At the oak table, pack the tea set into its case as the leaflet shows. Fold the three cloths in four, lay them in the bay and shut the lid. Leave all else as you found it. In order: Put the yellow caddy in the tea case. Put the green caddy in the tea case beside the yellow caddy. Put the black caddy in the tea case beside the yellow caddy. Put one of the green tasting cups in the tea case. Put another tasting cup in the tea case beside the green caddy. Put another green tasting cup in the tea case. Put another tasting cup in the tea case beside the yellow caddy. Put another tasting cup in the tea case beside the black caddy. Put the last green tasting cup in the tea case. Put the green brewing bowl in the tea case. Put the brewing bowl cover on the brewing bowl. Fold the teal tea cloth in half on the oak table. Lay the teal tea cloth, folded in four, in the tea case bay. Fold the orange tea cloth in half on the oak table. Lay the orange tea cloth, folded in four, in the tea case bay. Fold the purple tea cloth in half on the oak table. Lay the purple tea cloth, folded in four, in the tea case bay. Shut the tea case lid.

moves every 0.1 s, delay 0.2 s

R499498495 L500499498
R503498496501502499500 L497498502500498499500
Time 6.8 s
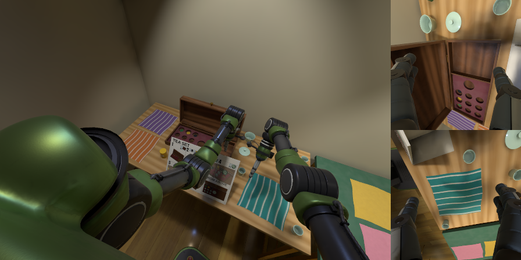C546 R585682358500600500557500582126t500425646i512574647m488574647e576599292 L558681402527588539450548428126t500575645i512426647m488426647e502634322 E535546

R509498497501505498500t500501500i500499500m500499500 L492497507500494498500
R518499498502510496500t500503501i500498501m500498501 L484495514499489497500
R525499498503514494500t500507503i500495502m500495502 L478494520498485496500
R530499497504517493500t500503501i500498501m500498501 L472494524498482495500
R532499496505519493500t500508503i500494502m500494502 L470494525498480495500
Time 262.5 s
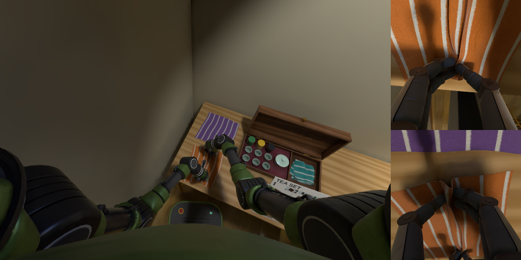C560 R530752349500600500593500462011t500475645i512503646m488504646e556651270 L512752305500600500593500463000t500507647i512490647m488492647e452655250 E503560

Rt500515495i500492495m500491495
Rt500524490i500485491m500485491
Rt500524490i500484491m500484491
hold
Rt500518492
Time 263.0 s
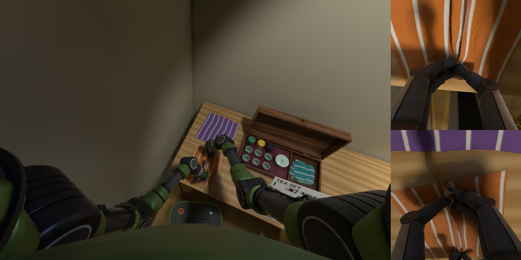C560 R530753348500600500593500462000t500484642i512497643m488498644e556651270 L512752305500600500593500463000t500506646i512491647m488492647e452655249 E503560

Rt500518492
Ri500486492
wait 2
R500496499 L499499498
R500493499 L499496498
R500489499 L499491498t500473483
R500487499 L500487499
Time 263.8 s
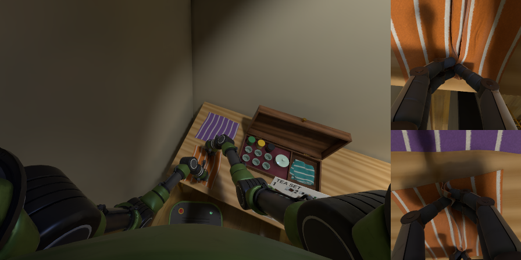C560 R530752348500600500593500462000t500484642i512497643m488498644e556651269 L512752305500600500593500463000t500505646i512491647m488493647e452655249 E503560

R500483499 L500482499
R499479499 L500479499
R498474500 L498475499
R497472500 L497472500
R496469501 L496470501500500501500
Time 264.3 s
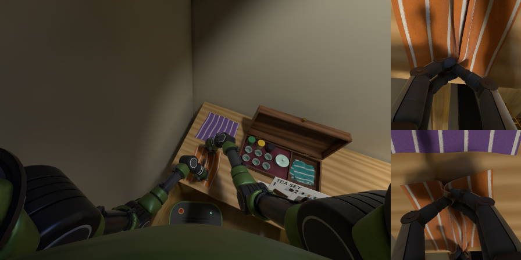C560 R530745348500600500593500462000t500484642i512497643m488498644e557652265 L512745304500600500593500463000t500502644i512491647m488498644e450655246 E503560

R494469501501500501500 L494469502
R492469503 L491469503
R489470505 L488470505501500501500
R484472507500500501500 L484473506501500502500
R479475509501500502500 L480475509501500502500
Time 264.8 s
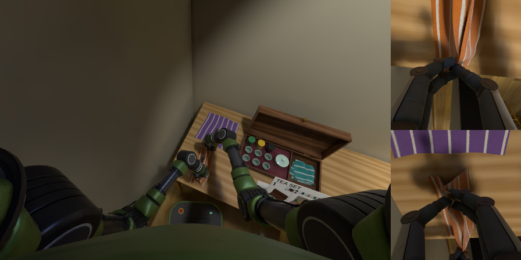C560 R527732349499600501593501462000t500484642i512497643m488498644e557653260 L509732306499600500593501463000t500502644i512491647m488498644e447655243 E503560

R475478511501500503500 L476479511501500503500
R473481513501500503500 L473482513501500503500
R470485514501500503500 L471486513501500503500
R470489513501500503500 L470489513501500503500
R470492513501500503500 L470492513501500504500
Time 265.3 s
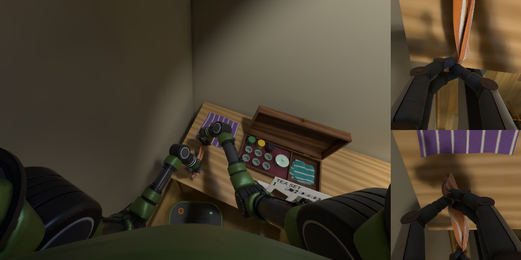C560 R517722354496600502592504462000t500484642i512497643m488498644e556652263 L499722310496600502593504463000t500502644i512491647m488498644e446655240 E503560

R472494512502500503500 L471494513
R475496511502500503500 L475496511501500503500
R479498509501500503500 L478498509501500503500i500523488
R483498507 L483499507
R488499505501500502500 L488499505501500502500
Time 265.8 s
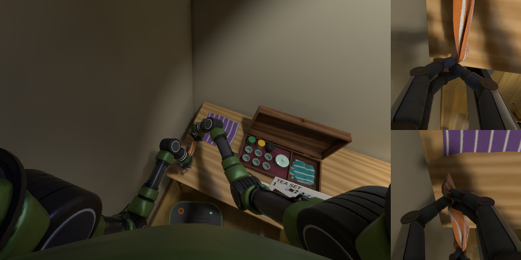C560 R505719360492600504592509462000t500484642i512497643m488498644e552650269 L487719316492600503593508463000t500502644i512491647m488498644e447654239 E503560

R493499503501500501500 L493500502
hold
hold
hold
hold
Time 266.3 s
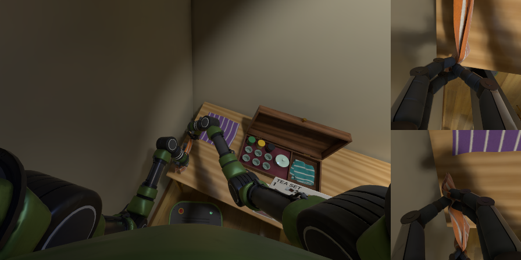C560 R501719362490599504592511463000t500484642i512497643m488498644e550649273 L482719318490599504592510463000t500502644i512491647m488498644e448655239 E503560

R503502498 L503502498501500501500
R506505497501500501500 L506505497
R510510495501500503500 L510510495501500503500
R513513494502500504500 L513513494502500504500
R517514493502500505500 L517514493502500505500
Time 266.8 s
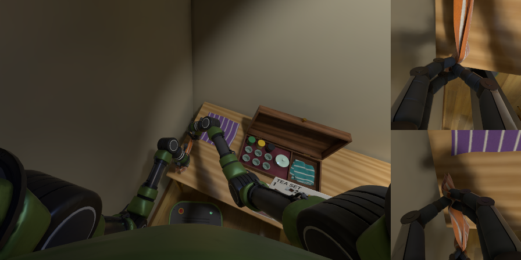C560 R502720362489599505592512463000t500484642i512497643m488498644e550649272 L484720317489599504592512463000t500502644i512491647m488498644e448655239 E503560

R519514492503500505500 L519514491502500505500
R521513490503500506500 L521513491502500505500
R521512490503500506500 L521512491503500505500
R521511490502500506500 L521511491503500505500
R520511491502500506500 L520511491503500505500
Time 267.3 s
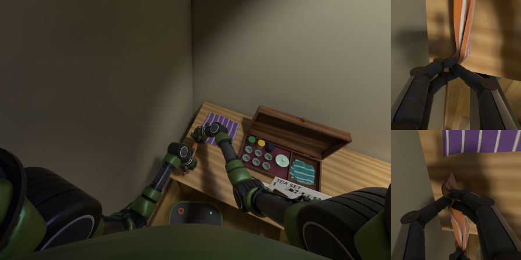C560 R509726359482598508591520463000t500484642i512497643m488498644e554651267 L491726315481598507591520464000t500502644i512491647m488498644e447655241 E503560

R520513491502500506500 L520513491503500505500
R520515491503500505500 L520515490502500506500
R520517491503500505500 L520516490502500506500
R520518491502500505500 L521517491502500506500
R521518491502500506500 L521518491503500505500
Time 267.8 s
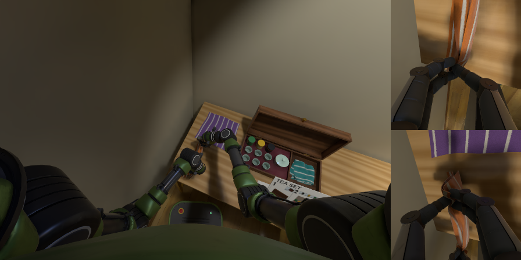C560 R518732355473596511589529464000t500484642i512497643m488498644e558652263 L500732311472595511589530465000t500502644i512491647m488498644e448655244 E503560

R521518491502500506500 L520518491503501505500
R520518491503500506500 L520518490502501505500
R520518491503500505500 L520518490502500505500
R520519491502500504500 L520519491502500504500
R520519491501500503500 L519519491502500503500
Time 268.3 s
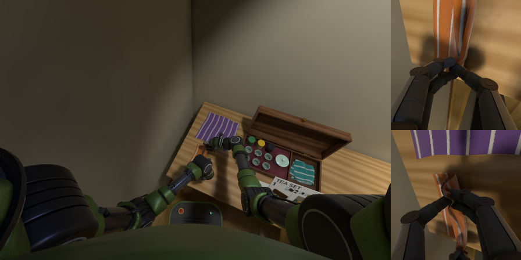C560 R527740352464592515586539466000t500484642i512497643m488498644e560653262 L509740308464592515585539465000t500502644i512491647m488498644e453655249 E503560

R517517491 L517517492
R515514493 L515515493
R512511494 L512512494
R509509495 L509509495
hold
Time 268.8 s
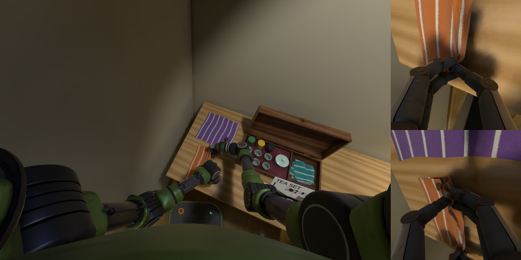C560 R534748348461591516584542466000t500484642i512497643m488498644e563652265 L516748304460590516584543466000t500502644i512491647m488498644e460654254 E503560

L502501498
hold
hold
L499500499
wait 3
L499500499
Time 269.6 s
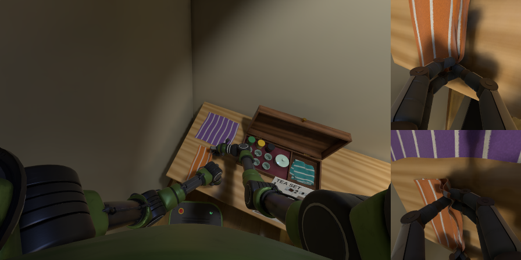C560 R536750348461591516584542466000t500484642i512497643m488498644e563651267 L518750304461591516584543466000t500502644i512491647m488498644e462654256 E503560

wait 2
Rt500517493i500489494m500488494 Lt500480487i500521490m500512494
R499499500t500511498i500500499m500499499 L499499499t500492494i500511494m500503498
Rt500504502i500513502m500511502 Lt500507500i500500498m500492501
Rt500501503i500517503m500515503 Lt500513501i500495499m500488502
R499499499i500517502m500515502 Lt500514502i500494500
Ri500510502 Lt500510502
Ri500504500m500504500 Lt500503501i500498501
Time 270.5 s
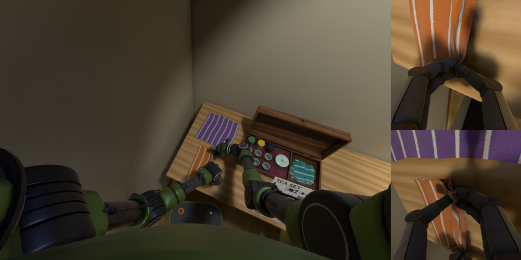C560 R536750348461591516584542466005t500487645i512509646m488508646e564651267 L518750303461590516584543466003t500510644i512490646m488491645e462654256 E503560

Ri500499500
R500499498t500496500i500503500m500503500 L501499499t500503500i500496500m500495500
R502498498 L502498499
R505497497t500493500i500507500m500506500 L505497498t500506500i500493500m500493500
R507497496m500505500 L506497496t500505500
R509497495t500495500i500505500m500505500 L509497495t500505500i500495500m500495500
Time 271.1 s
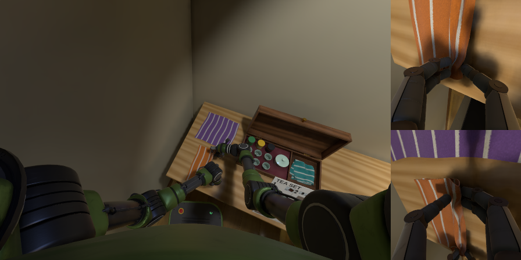C560 R536750347461591516584542466017t500483646i512516647m488517646e564651267 L519750303461591516584543466017t500518646i512484647m488484646e462654256 E503560

R510497494 L510497494
R512496494 L512496494
R512494494 L513494494
R511490494 L511490495
R508485496 L509485496
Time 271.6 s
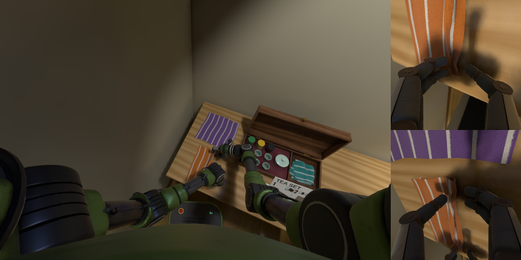C560 R541749346461591516584542466029t500477646i512523647m488522647e564652264 L523749302461590516584543466030t500524646i512478647m488478646e464653256 E503560

R505480497t500498500i500501500m500501500 L504481497499499499500t500501500i500499500m500499500
R504475499499501497500 L500477497499499497500
R504467500497502494500t500496500i500503500m500504500 L497471498499498494500t500503500i500497500m500497500
R504456502496503491500i500503500m500503500 L496461499498497492500
R507447503495504490500t500496500i500504500m500504500 L494454499498495490500t500504500i500496500m500496500
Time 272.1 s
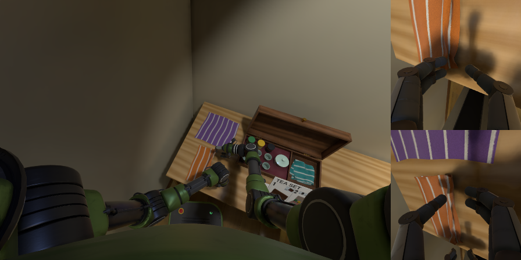C560 R544742344462591516584541466031t500475646i512523647m488523647e563653258 L526742300462591515585541466031t500525646i512477647m488477646e463653255 E503560

R510444502494505490500m500503500 L492450500498494490500
R516445502494507492500t500497500i500503500m500503500 L488452504498492491500t500503500i500497500m500497500
R523448501495509493500 L483455510499489492500
R528449501496511495500t500498500i500503500m500503500 L478459514499486493500t500502500i500498500m500498500
R530451500496511495500m500502500 L475462517500484494500i500498500m500498500
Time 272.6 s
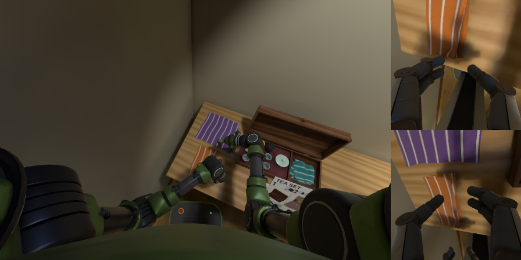C560 R549721346476596511587526457040t500470646i512528647m488528647e562655249 L524723301474596511592528472040t500529646i512473647m488473646e453655249 E503560

R531451499495512495500t500498500i500503500m500502500 L474464518500483495500t500502500i500498500m500498500
R531452499495512495500 L474465518501483496500
R532452500495512495500t500498500i500502500m500502500 L474465518501483496500t500502500i500498500m500498500
R532452500496512495500 L474465518501483496500
R534454498496512496500t500498500i500502500m500502500 L474465518500483496500t500502500i500498500m500498500
